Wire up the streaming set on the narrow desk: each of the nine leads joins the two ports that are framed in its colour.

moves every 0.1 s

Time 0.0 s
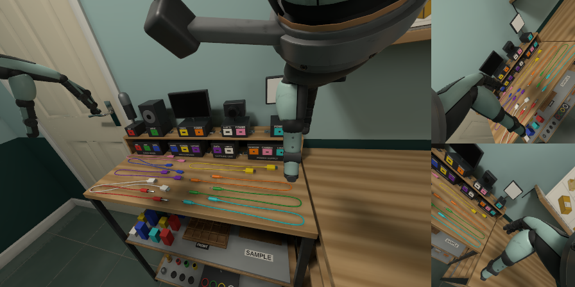C529 R518528292500600500544500590080t513490603i518589604m503590605e572491232 L428516318500600500455500411081t513510603i518411604m503410605e377528273 E528513

R501499498 L501498498
R500496498 L500495497
R499489497501500500500e496489495 L499489496501500500500e500493500
R499481496e494478491 L499482496e498484497
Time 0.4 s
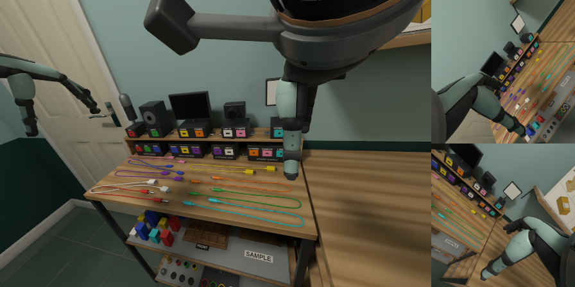C529 R518527292500600500545500590080t513490603i518589604m503590605e572492231 L428516319501600501455501411081t513510603i518411604m503410605e377530274 E528513

R499475495e494472489 L499474495e498475495
R500473495e493473491 L500471495e500472496
R501473498e493475492 L501472497e501473497
R502478500500500500500e494478495 L501478499e498476495
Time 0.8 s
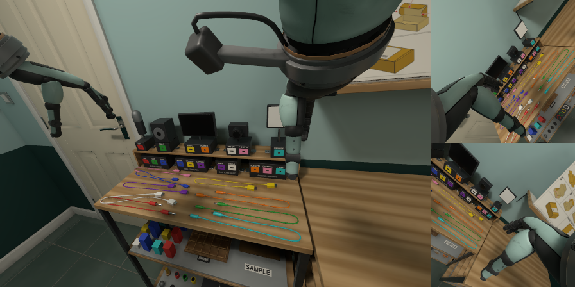C526 R522529298500600501545499589080t513490603i518589604m503590605e572491233 L432518326501600501454501411081t513510603i518411604m503410605e381530281 E528513

R501479501e495478495 L501479500501500500500e497476493
R501479500e495478495 L501478499e497475493
R500479498e495478495 L501478498e498475493
R501480498e496479496 L501479498e498475494
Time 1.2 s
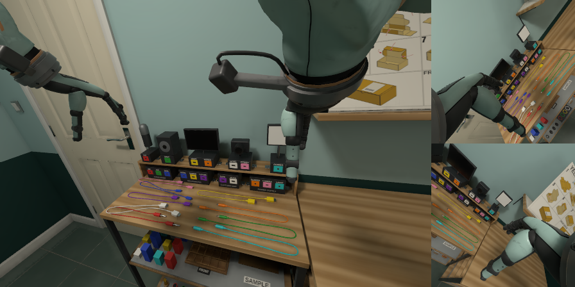C523 R525532304500600501546499589080t513490603i518589604m503590605e573493235 L436521332501600501454501411081t513510603i518411604m503410605e383532285 E528513

R501481499e496480497 L501480499500500500500e498476493
R501482500e496480497 L501480500e498475494
R501481500e495480497 L501481500e498475494
R502480500e495479496 L501480500500500500500e498475494
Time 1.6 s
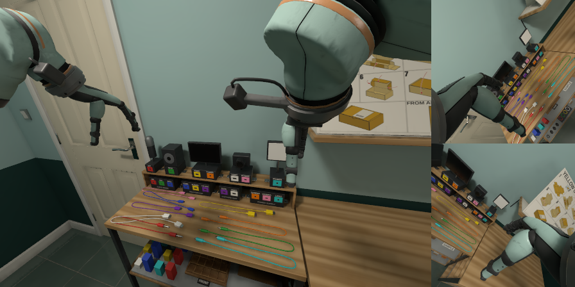C520 R529536311501600501546499589080t513490603i518589604m503590605e575497240 L440525340501600501453501412081t513510603i518411604m503410605e386533289 E528513

R502483500e496481497 L501483500e498476494
R502490500e498484500 L502488499500500500500e497480494
R501496500499500501500e499492501 L502495500
L501499500500500500500
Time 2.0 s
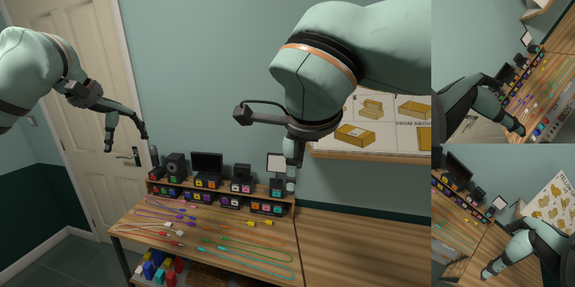C519 R532540316500600500547500588080t513490603i518589604m503590605e576498243 L443529345501600501453501412081t513510603i518411604m503410605e387533291 E528513

R501499499500500500500
R501497499
hold
E498502
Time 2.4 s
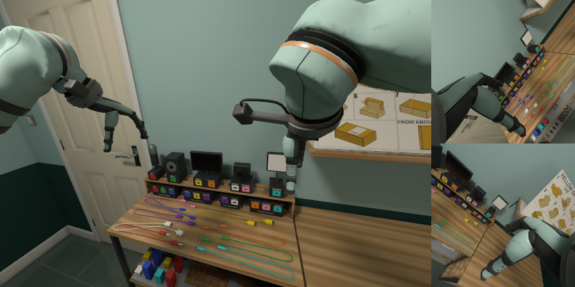C519 R532540316500600500547500588080t513490603i518589604m503590605e575497242 L442529344501600500453500412081t513510603i518411604m503410605e387533290 E528513

E481519
E453548
E424577
E407594
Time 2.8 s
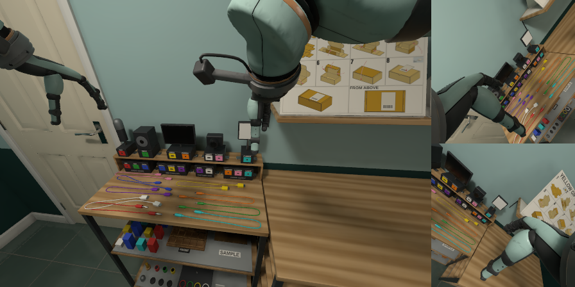C532 R512535322500600500527500596080t513490603i518589604m503590605e571493259 L419524331501600500473501404081t513510603i518411604m503410605e376528266 E516525

E412589
E437564
hold
hold
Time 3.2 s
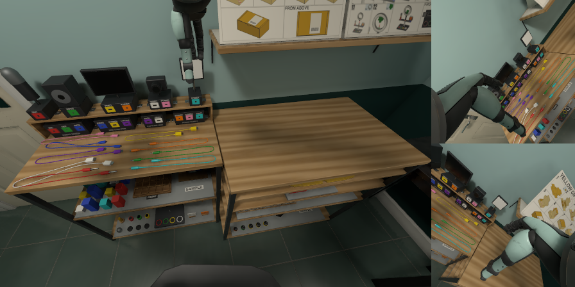C548 R487529324500600500500500600080t513490603i518589604m503590605e560487280 L394518308500600501500501400081t513510603i518411604m503410605e370522235 E501541

hold
hold
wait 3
L501499498
L498504500500501502500
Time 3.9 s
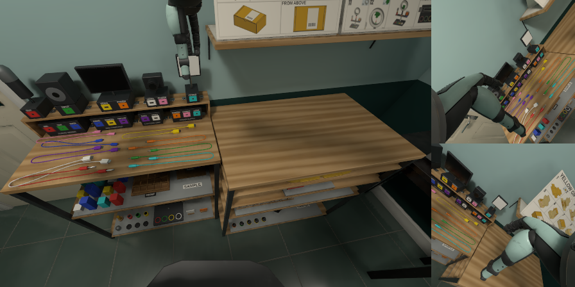C548 R486529324500600500499500600080t513490603i518589604m503590605e559487280 L394518307500600501500501400081t513510603i518411604m503410605e370522233 E500541

L495512502500503503500
L492521504500506505500
L490531506500509507500e493517496
L490540508500512508500e491524497
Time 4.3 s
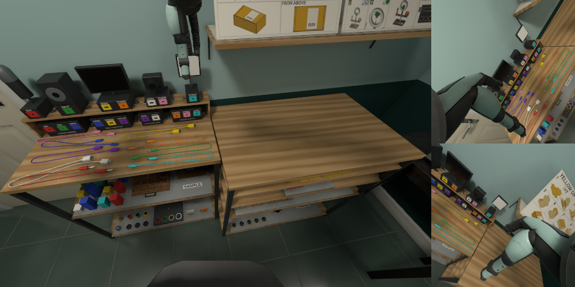C548 R486529324500600500499500600080t513490603i518589604m503590605e559487280 L390526309494600500494500400081t513510603i518411604m503410605e368527232 E500541

L495548511500516508500e491528499
L502555514501520509500e492531501
L512559516502524509500e493535505
L524560517503528508500e495536510
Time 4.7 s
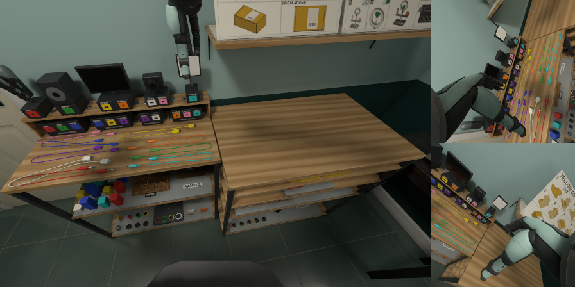C548 R486529324500600500499500600080t513490603i518589604m503590605e559487280 L390552316480598506463498407081t513510603i518411604m503410605e365540232 E500541

L536558516504531508500e497536515
Re500501501 L545553514506532507500e500534518
L552545511507532505500e502532520
L553536506508530504500e504528520
